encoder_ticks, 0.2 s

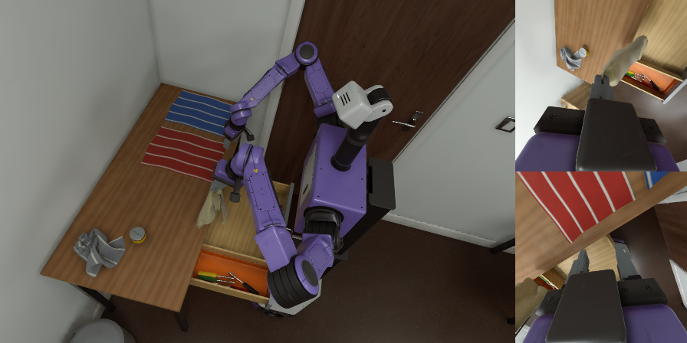R joints 136 46 33 121 84 63 -116, 461 -223 286, 14 1 -99, -39 -92 -7, 51. L joints 155 49 59 127 -44 -90 9, 427 153 516, 44 0 -90, -90 -7 -44, 2. Torso joints 829. Base. Camera 302 655 1365, 0 -58 -82, -97 -20 14
3592,2572,2421,3419,3004,2761,729,51,3809,2603,2717,3494,1551,1025,2154,2,829,0,0,2048

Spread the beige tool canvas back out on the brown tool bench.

3597,2563,2430,3461,2939,2709,788,51,3815,2591,2715,3472,1554,1028,2173,3,829,0,0,2048
